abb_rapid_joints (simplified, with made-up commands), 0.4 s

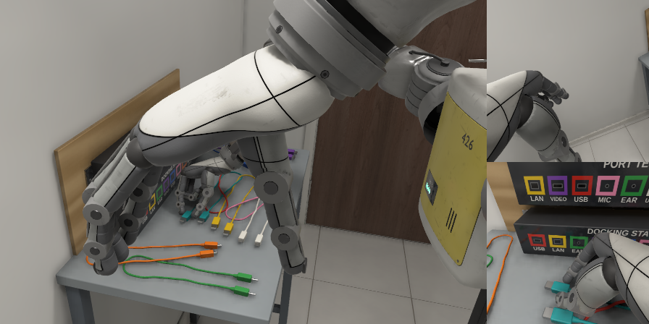R joints 88 69 -107 118 -155 37 -41, 606 -193 16, 18 54 -82, 95 -31 0, 7, tips 16 33 134, 17 66 136, 7 47 80, -11 44 71. L joints 100 109 -66 109 -77 82 -154, 463 403 396, 0 0 -100, -100 0 0, 104, tips 9 10 133, 25 -112 135, 6 -113 135, -11 -113 131. Torso joints 674. Base. Camera 423 642 585, 6 -89 -46, -100 -9 4
T_ROB_R: MoveAbsJ [87.8,69.3,-106.7,118.0,-154.7,37.4,-40.8], v10, fine, tool0;
T_ROB_R: g_MoveTo 7.3;
T_ROB_R: Set_thumb [15.7,33.1,134.1];
T_ROB_R: Set_index [16.7,66.4,135.6];
T_ROB_R: Set_middle [6.8,46.9,80.1];
T_ROB_R: Set_ring [-11.3,43.8,71.2];
T_ROB_L: MoveAbsJ [100.3,109.1,-66.1,108.8,-77.3,82.0,-153.9], v10, fine, tool0;
T_ROB_L: g_MoveTo 103.7;
T_ROB_L: Set_thumb [8.8,9.9,133.1];
T_ROB_L: Set_index [24.9,-112.5,134.8];
T_ROB_L: Set_middle [6.5,-112.6,135.3];
T_ROB_L: Set_ring [-11.4,-113.2,131.3];
Set_torso [674.1];
Set_base [0.0,0.0,0.0];

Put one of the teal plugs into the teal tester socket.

T_ROB_R: MoveAbsJ [87.7,69.3,-106.7,118.0,-154.9,37.6,-40.8], v10, fine, tool0;
T_ROB_R: g_MoveTo 0.0;
T_ROB_R: Set_thumb [16.3,39.9,132.8];
T_ROB_R: Set_index [18.2,57.4,134.1];
T_ROB_R: Set_middle [6.7,46.9,79.1];
T_ROB_R: Set_ring [-11.3,43.8,71.3];
Set_base [0.2,0.1,0.0];
